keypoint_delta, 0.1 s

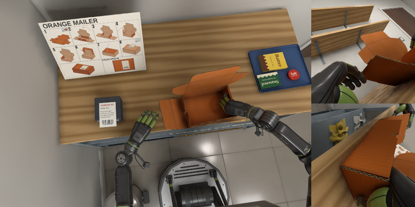R 366 998 270, -3 64 77, -98 12 -13, 3, tips 18 41 123, 21 59 124, 5 59 124, -13 59 121, -27 60 109. L 1 975 166, 48 50 73, -27 87 -41, 48, tips 15 -16 124, 21 -78 125, 4 -78 125, -13 -79 122, -28 -81 109. Base. Camera 1026, 1 97 24, 100 -1 0

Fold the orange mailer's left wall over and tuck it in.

R501512498496497502504496503t502534480i499481492m500492495r500498499l500501500 L529502510502502498506493499t500500500i500500500m500500500r500500500l501500500 B500500500
